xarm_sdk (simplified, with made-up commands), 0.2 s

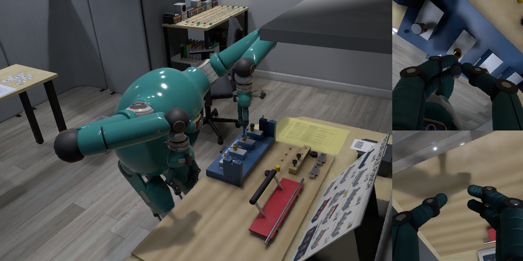R 349 -344 144, -1 -1 -100, 30 95 -1, 28, tips 0 -23 145, 12 22 146, -12 21 146. L 353 74 150, 0 0 -100, 57 -82 0, 7, tips 0 13 145, 12 -10 147, -12 -12 146. Base. Camera 886 -1003 852, -50 70 -52, 84 54 -7
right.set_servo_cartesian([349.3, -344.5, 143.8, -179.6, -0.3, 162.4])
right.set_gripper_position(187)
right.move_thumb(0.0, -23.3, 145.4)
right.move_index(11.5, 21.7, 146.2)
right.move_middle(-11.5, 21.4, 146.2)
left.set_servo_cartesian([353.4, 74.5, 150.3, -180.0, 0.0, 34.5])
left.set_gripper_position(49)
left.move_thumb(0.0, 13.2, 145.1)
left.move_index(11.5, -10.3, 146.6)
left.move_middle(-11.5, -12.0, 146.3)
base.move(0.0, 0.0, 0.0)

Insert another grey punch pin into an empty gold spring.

right.set_gripper_position(191)
right.move_thumb(0.0, -23.4, 145.4)
right.move_index(11.5, 21.8, 146.1)
right.move_middle(-11.5, 21.5, 146.2)
left.set_servo_cartesian([354.3, 75.0, 146.1, -179.9, 0.0, 34.5])
left.set_gripper_position(0)
left.move_thumb(0.0, 3.3, 141.3)
left.move_index(11.5, -1.9, 142.9)
left.move_middle(-11.5, -4.4, 143.5)
